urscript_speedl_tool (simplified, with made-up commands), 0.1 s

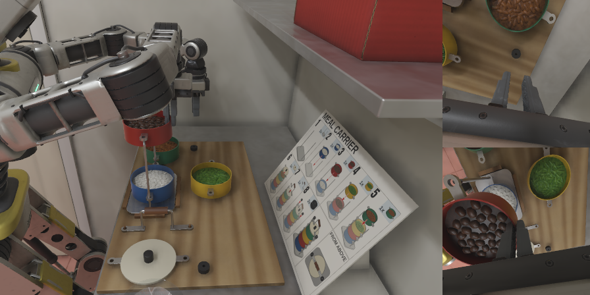R -117 347 737, 0 100 0, 100 0 3, 4. L -71 430 998, 0 100 0, -19 0 98, 20. Base. Camera 599, 2 50 87, 100 -4 0

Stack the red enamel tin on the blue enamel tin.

right: speedl(in_tool([0.006, -0.004, 0.018, 0.00, 0.00, 0.00]), a=5)
right: rq_move(255)
left: speedl(in_tool([0.000, 0.000, 0.000, 0.00, 0.00, 0.00]), a=5)
left: rq_move(208)
set_base([0.000, 0.000, 0.00])
